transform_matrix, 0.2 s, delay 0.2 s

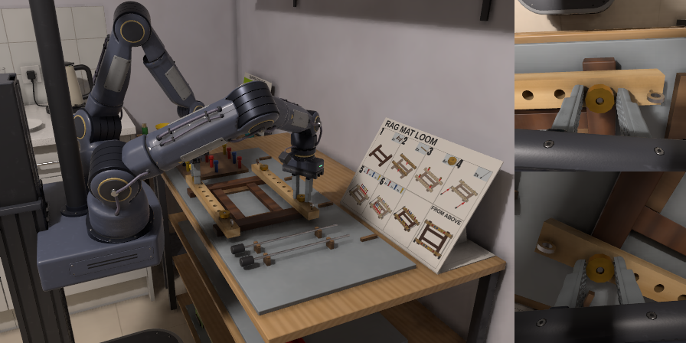R 575 -133 74, -1 0 -100, -51 86 0, 29. L 335 138 72, 0 0 -100, 13 99 0, 35. Base. Camera -19 -1185 645, 37 85 -38, 92 -40 -1
right matrix: -0.862 -0.507 -0.006 0.575 -0.507 0.862 0.001 -0.133 0.004 0.004 -1.000 0.074; gripper: 0.029
left matrix: -0.992 0.128 0.000 0.335 0.128 0.992 0.001 0.138 0.000 0.001 -1.000 0.072; gripper: 0.035
base: 0.000 0.000 0.000

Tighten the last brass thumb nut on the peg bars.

right matrix: -0.857 -0.515 0.001 0.577 -0.515 0.857 -0.002 -0.135 0.000 -0.002 -1.000 0.073; gripper: 0.018
left matrix: -0.993 0.119 -0.001 0.335 0.119 0.993 0.002 0.138 0.001 0.002 -1.000 0.071; gripper: 0.018
